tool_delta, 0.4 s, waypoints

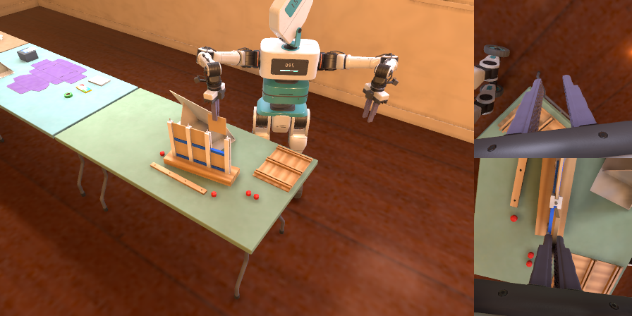R -100 942 1360, 0 100 1, 44 0 90, 5. L 677 972 1410, 0 100 0, 33 0 -94, 32. Base. Camera 1334, 0 66 75, 100 -1 0

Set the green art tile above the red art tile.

R501500572500500499495 L500500500 B500500500
